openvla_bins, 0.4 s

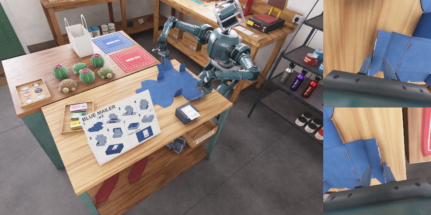R 26 -390 1768, 8 81 58, -55 -45 70, 32. L 291 -95 1500, -17 55 82, -54 -75 39, 32. Base. Camera 1054, 4 -69 -72

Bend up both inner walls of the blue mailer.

137 132 112 151 117 140 28 119 111 131 105 138 116 27 128 128 128
